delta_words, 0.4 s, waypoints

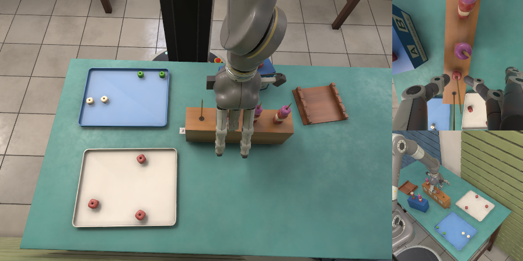R 92 568 275, 0 100 -5, 2 -5 -100, 31, tips 0 -30 175, 30 111 168, 0 24 178, -30 104 171. Base. Camera 1512, 1 93 37, 100 -1 0

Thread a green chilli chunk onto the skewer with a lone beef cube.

R left 43 up 67 away 33 ccw 22 close 1t500502500i500510493m500502500r500519488 B500500500
